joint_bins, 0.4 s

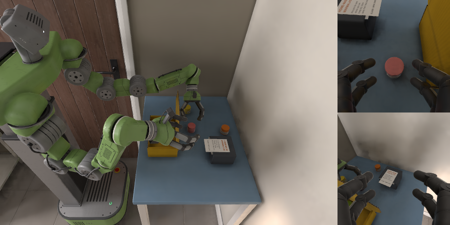R joints 18 4 88 65 81 -124 117, 600 -209 321, 80 37 -47, 42 -91 0, 70, tips 18 -43 147, 18 43 147, -18 43 147, -18 -43 147. L joints 6 44 37 30 98 -138 63, 670 90 74, 2 -68 -73, -100 -3 0, 63, tips 18 39 147, 18 -40 146, -18 -39 147, -18 39 147. Torso joints 537. Base. Camera 520 -649 852, 2 71 -70, 100 -1 2

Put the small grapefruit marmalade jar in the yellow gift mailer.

128 128 128 128 128 128 128 141 128 128 128 128 128 128 128 128 128 128 128 128 124 121 120 136 116 143 116 97 128 123 128 128 132 128 128 132 128 128 124 128 128 128 128 128
